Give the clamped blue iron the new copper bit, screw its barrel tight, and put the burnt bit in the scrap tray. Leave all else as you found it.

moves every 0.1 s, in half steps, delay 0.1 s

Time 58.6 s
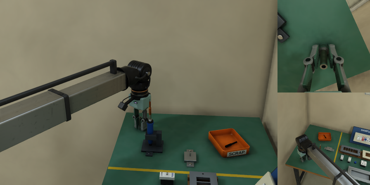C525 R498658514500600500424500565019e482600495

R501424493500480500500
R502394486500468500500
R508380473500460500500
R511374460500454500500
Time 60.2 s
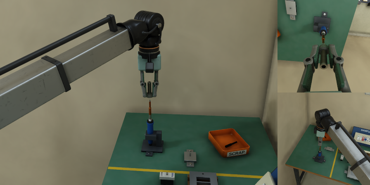C525 R507608483500600500400500496019e489556467

hold
hold
R500518500500484500500
R500536500500468500500
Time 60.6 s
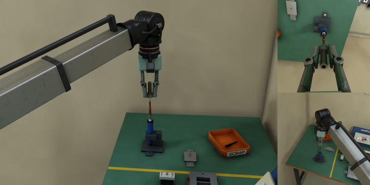C525 R507608483500600500400500494019e489556467

R498562499500454500500
R500574500500450500500
R500572500501448498500
R500560500501450498500
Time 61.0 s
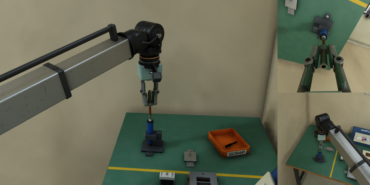C525 R507619483500600500405500468019e489566467

R500536500500464500500
R498518499500480500500
R500506500
hold
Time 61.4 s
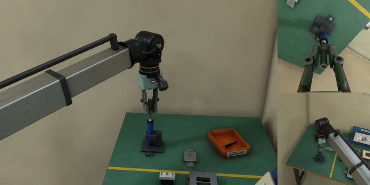C525 R507623483500600500411500454019e488570466

hold
hold
R500510500500484500500
R500520500500468500500
R500528500500454500500
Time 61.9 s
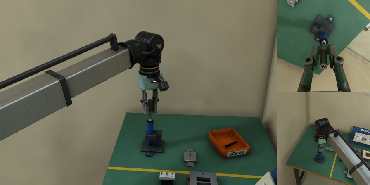C525 R507625483500600500415500448019e488571466

R500530500500450500500
R500526500500448500500
R500520500500458500500
R500512500500506500500
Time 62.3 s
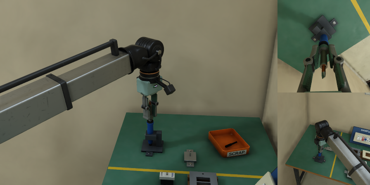C525 R507629483500600500432500427019e488575466

R500506500500564500500
R500504500500610500500
R500504500500632500500
R500504500500640500500
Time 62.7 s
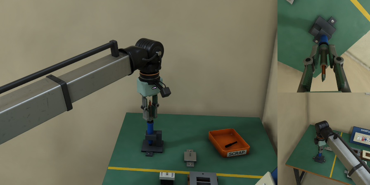C525 R507629483500600500407500462019e488575466

R500504500500642500500
R500504500500644500500
R500504500500644500500
R500504500500644500500
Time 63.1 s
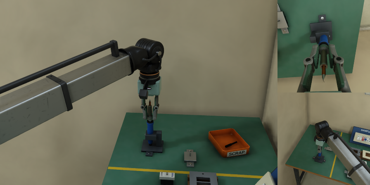C525 R507629483500600500407500538019e489575466

R500504500500644500500
R500504500500644500500
R500504500500644500500
R500504500500644500500
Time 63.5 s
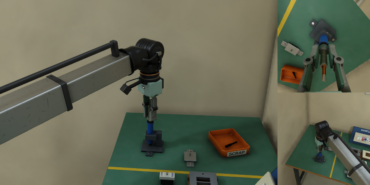C525 R507629483500600500461500592019e489575466

R500504500500644500500
R500504500500644500500
R500504500500644500500
R500504500500644500500
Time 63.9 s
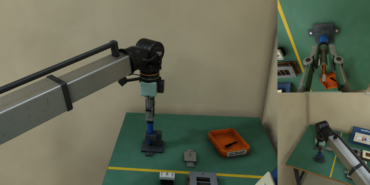C525 R507629483500600500537500593019e489575466

R500504500500642500500
R500504500500642500500
R500502500500644500500
R500502500500644500500
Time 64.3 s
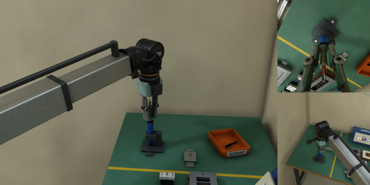C525 R507629483500600500591500540019e489575466

R500502500500644500500
R500502500500644500500
R500502500500636500500
R500502500500598500500
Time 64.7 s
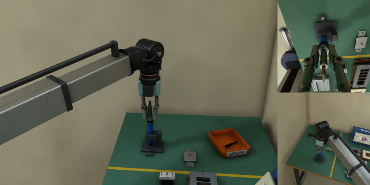C525 R507629483500600500593500464019e489575466

R500502500500556500500
hold
hold
hold
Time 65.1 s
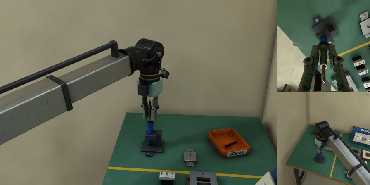C525 R507629483500600500582500442019e489575466

hold
R500502500500500500514
hold
hold
hold
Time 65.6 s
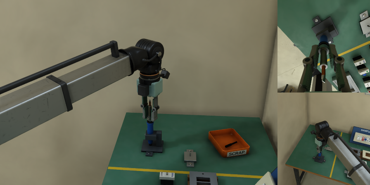C525 R507630483500600500581500442034e489576466

hold
hold
R500500500500474500500
R500500500500430500500
R500500500500388500500
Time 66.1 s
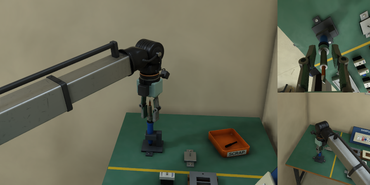C525 R507630483500600500585500447034e488576466

R500500500500364500500
R500500500500354500500
R500500500500350500500
R500500500500348500500
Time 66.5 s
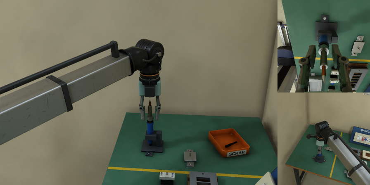C525 R507630483500600500599500517034e489576466

R500500500500348500500
R500500500500348500500
R500500500500348500500
R500500500500348500500
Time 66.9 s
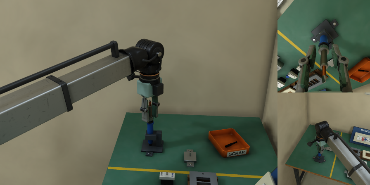C525 R507630483500600500553500585034e489575466

R500500500500348500500
R500500500500350500500
R500500500500350500500
R500500500500350500500
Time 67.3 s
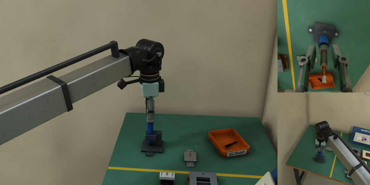C525 R507630483500600500473500596034e489575466

R500500500500348500500
R500498500500348500500
R500498500500348500500
R500500500500348500500
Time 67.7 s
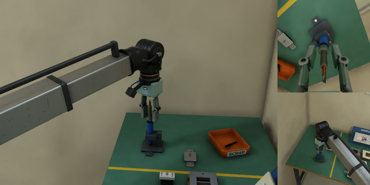C525 R507629483500600500410500545034e489575466

R500500500500348500500
R500500500500348500500
R500500500500348500500
R500500500500348500500
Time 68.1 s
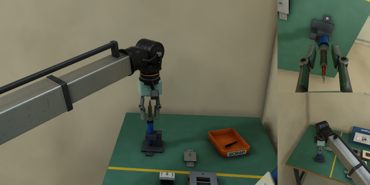C525 R507629483500600500407500463034e489575466

R500500500500350500500
R500500500500350500500
R500500500500350500500
R500500500500348500500
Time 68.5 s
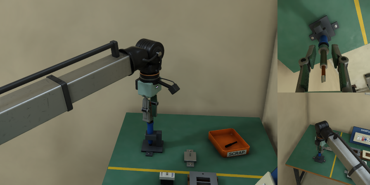C525 R507629483500600500465500407034e489575466

R500500500500348500500
R500500500500372500500
R500500500500418500500
hold
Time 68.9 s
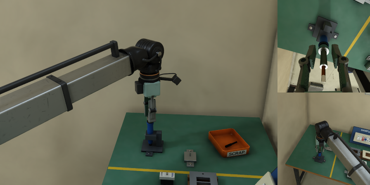C525 R507629483500600500540500409034e488575466

hold
hold
hold
R500500500502500501466
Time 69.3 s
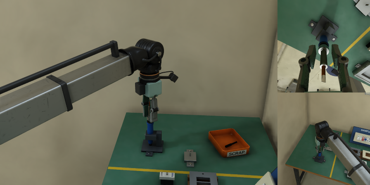C525 R507629483500600500550500413034e488575466

hold
hold
R500500500500500500500
hold
hold
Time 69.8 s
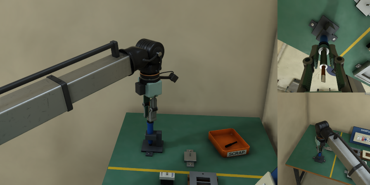C525 R507629483500600500550500413021e489575466

R500500500500508500500
R500500500500546500500
R500500500500590500500
R500500500500626500500
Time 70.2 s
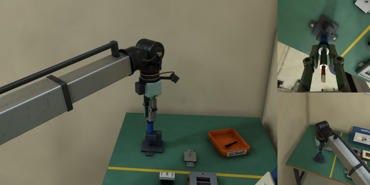C525 R507629483500600500532500405021e489575466

R500500500500642500500
R500500500500650500500
R500500500500652500500
R500500500500652500500
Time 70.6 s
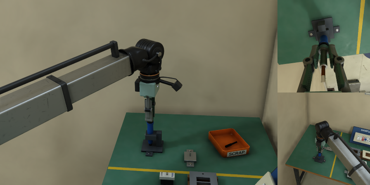C525 R507629483500600501454501411021e488575466

R500500500500652500500
R500500500500650500500
R500500500499652502500
R500500500499652502500
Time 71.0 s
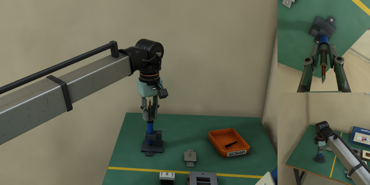C525 R507629483500600500403500474021e488575466

R500500500500652500500
R500500500500652500500
R500500500500652500500
R500500500500652500500
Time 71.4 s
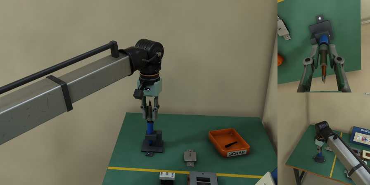C525 R507630483500600500416500555021e488575466

R500500500500650500500
R500500500500650500500
R500500500500652500500
R500500500500652500500
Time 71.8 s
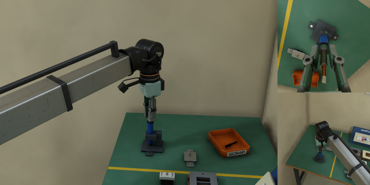C525 R507630483500600500484500599021e488576467

R500500500500652500500
R500500500500652500500
R500500500500652500500
R500500500500652500500
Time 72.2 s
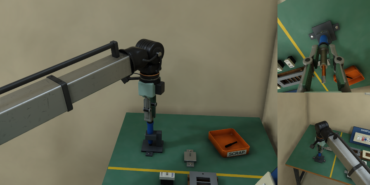C525 R507630483500600500563500578021e489576467

R500500500500652500500
R500500500500652500500
R500500500500652500500
R500500500500650500500
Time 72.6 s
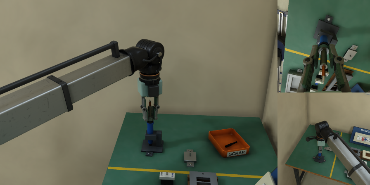C525 R507630483500600500600500506021e489576466

R500500500500644500500
R500500500500604500500
R500500500500560500500
hold
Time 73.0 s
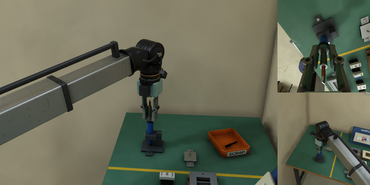C525 R507630483500600500584500445021e489576466

hold
hold
hold
R500500500500500500513
hold
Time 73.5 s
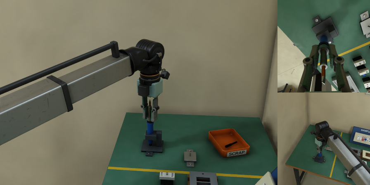C525 R507630483500600500582500443021e489576466

hold
hold
R500500500500476500500
R500500500500432500500
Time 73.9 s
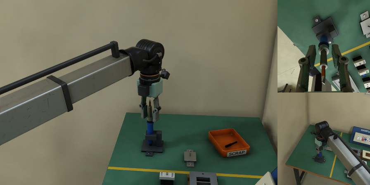C525 R507630483500600500582500443034e489576466

R500500500500390500500
R500500500500364500500
R500500500500352500500
R500500500500350500500
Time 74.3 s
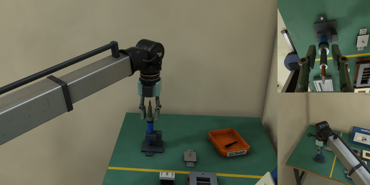C525 R507630483500600500600500496034e489576466

R500500500500348500500
R500500500500348500500
R500500500500348500500
R500500500500348500500
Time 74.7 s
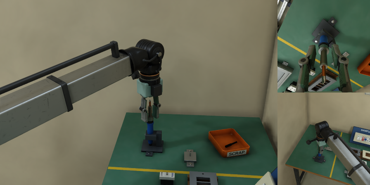C525 R507630483500600500570500572034e489576466

R500500500500348500500
R500500500500350500500
R500500500500350500500
R500500500500350500500
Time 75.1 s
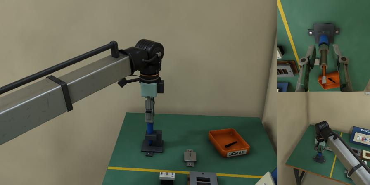C525 R507630483500600500494500600034e488576466

R500500500500348500500
R500500500500348500500
R500500500500348500500
R500500500500348500500
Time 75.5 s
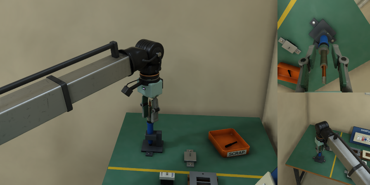C525 R507630483500600500422500562034e488576466

R500500500500348500500
R500500500500348500500
R500500500500348500500
R500500500500348500500
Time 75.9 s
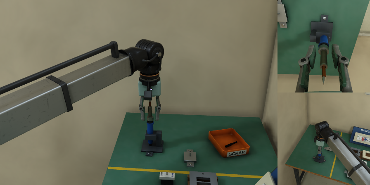C525 R507630483500600500401500483034e489576466

R500500500500350500500
R500500500500350500500
R500500500500348500500
R500500500500348500500
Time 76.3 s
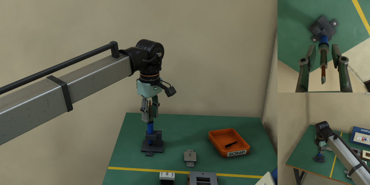C525 R507630483500600500446500416034e489576466

R500500500500348500500
R500500500500348500500
R500500500500374500500
R500500500500418500500
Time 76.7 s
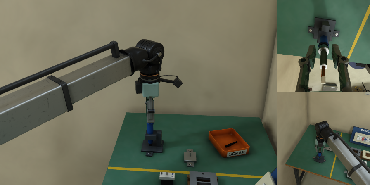C525 R507630483500600500526500403034e489576466

hold
hold
hold
hold
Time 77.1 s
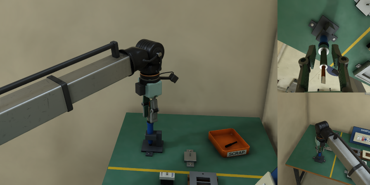C525 R507630483500600500550500413034e489576466

R500500500500500500466
hold
hold
hold
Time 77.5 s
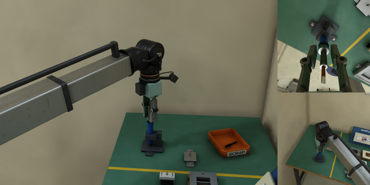C525 R507630483500600500550500413020e489576466

hold
hold
R500500500500508500500
R500500500500546500500
R500500500500592500500
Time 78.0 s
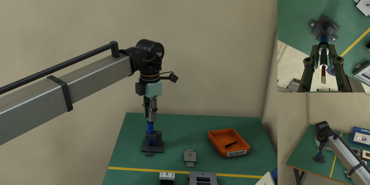C525 R507630483500600500548500412020e489576466

R500500500500626500500
R500500500500642500500
R500500500500648500500
R500500500500652500500
